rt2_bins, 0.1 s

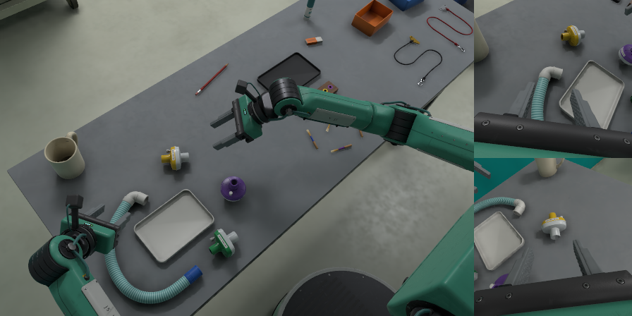R 688 84 123, 41 66 -63, 82 -57 -6, 62. L 679 411 110, 35 -67 -66, -87 -50 4, 56. Camera 278 480 987, 32 -39 -86, -67 -74 8

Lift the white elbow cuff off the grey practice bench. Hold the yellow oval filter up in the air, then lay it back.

0 133 137 116 125 125 129 112 135 124 116 130 127 120 126
